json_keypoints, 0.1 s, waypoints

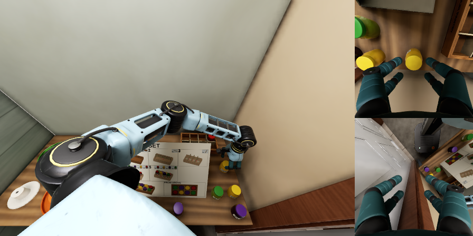R 261 -230 497, 0 0 -100, 0 100 0, 45, tips 19 -31 131, 19 30 131, -19 30 131, -19 -30 131. L 502 26 99, 0 1 -100, 73 68 0, 45, tips 18 31 130, 19 -31 131, -19 -31 131, -19 31 131. Base. Head 40 45. Camera 114 52 706, 54 45 -71, 64 -77 0
{"right": {"points": [260.9, -229.7, 616.8, 260.7, -262.2, 496.7, 260.7, -196.9, 496.8], "thumb": [18.6, -31.0, 130.9], "index": [18.6, 30.4, 131.3], "middle": [-18.6, 30.4, 131.3], "ring": [-18.6, -30.4, 131.3]}, "left": {"points": [502.2, 25.6, 219.3, 525.8, 48.3, 99.3, 478.0, 4.2, 99.2], "thumb": [18.3, 30.6, 130.4], "index": [18.6, -30.6, 130.6], "middle": [-18.6, -30.8, 130.8], "ring": [-18.6, 31.1, 130.9]}, "base": [0.0, 0.0, 0.000], "head": [0.698, 0.785]}

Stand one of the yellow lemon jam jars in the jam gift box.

{"right": {"points": [260.6, -229.7, 616.8, 260.5, -262.2, 496.8, 260.5, -197.0, 496.8], "thumb": [18.6, -30.6, 131.0], "index": [18.6, 30.8, 131.3], "middle": [-18.6, 30.8, 131.3], "ring": [-18.6, -30.8, 131.3]}, "left": {"points": [502.8, 25.1, 209.8, 526.7, 47.3, 90.0, 479.1, 4.4, 89.6], "thumb": [18.3, 28.7, 130.4], "index": [18.6, -28.8, 130.6], "middle": [-18.6, -28.5, 130.9], "ring": [-18.6, 28.8, 131.0]}, "base": [-0.2, 0.0, 0.000], "head": [0.688, 0.781]}
